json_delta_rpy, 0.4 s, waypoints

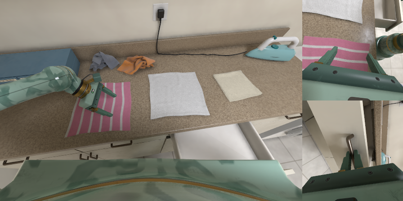R 51 -384 819, 90 16 -41, 41 6 91, 11. L 373 178 997, 0 -57 -82, -100 1 -1, 89. Base. Head 0 58. Camera 104 2 1462, 53 0 -85, 0 -100 0

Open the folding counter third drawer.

{"right": {"position": {"x": -11.5, "y": -6.6, "z": -0.1}, "rotation": {"roll": -0.1, "pitch": 0.6, "yaw": -0.2}, "grip": 0.00}, "left": {"position": {"x": 0.3, "y": -1.0, "z": 0.2}, "rotation": {"roll": 0.1, "pitch": 0.0, "yaw": 0.0}}}
